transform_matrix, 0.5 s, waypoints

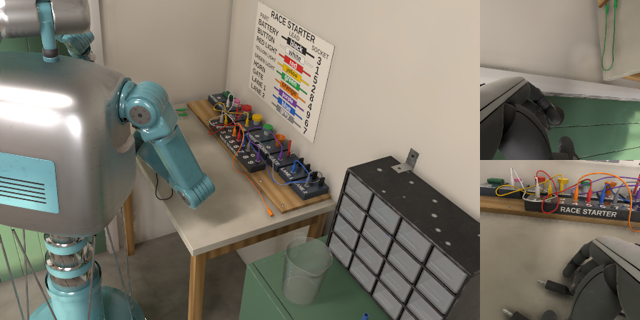R 422 -186 3, 54 24 -81, 41 -91 0, 33, tips 16 14 110, 15 80 111, 6 43 74. L 383 102 295, 4 50 -87, -99 10 1, 12, tips 18 -28 107, 17 -66 108, 7 -44 74. Base. Camera -930 -583 994, 81 7 -58, 15 -98 9
right matrix: 0.737 0.409 0.538 0.422 0.328 -0.912 0.244 -0.186 0.591 -0.004 -0.807 0.003; gripper: 0.033; thumb: 0.016 0.014 0.110; index: 0.015 0.080 0.111; middle: 0.006 0.043 0.074
left matrix: -0.094 -0.995 0.043 0.383 -0.861 0.103 0.499 0.102 -0.501 0.010 -0.866 0.295; gripper: 0.012; thumb: 0.018 -0.028 0.107; index: 0.017 -0.066 0.108; middle: 0.007 -0.044 0.074
base: 0.000 0.000 0.000

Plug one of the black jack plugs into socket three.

right matrix: 0.736 0.409 0.540 0.427 0.326 -0.913 0.247 -0.192 0.594 -0.006 -0.805 0.004; gripper: 0.015; thumb: 0.017 0.025 0.106; index: 0.017 0.068 0.107; middle: 0.007 0.043 0.074
left thumb: 0.017 -0.028 0.107; middle: 0.006 -0.044 0.075
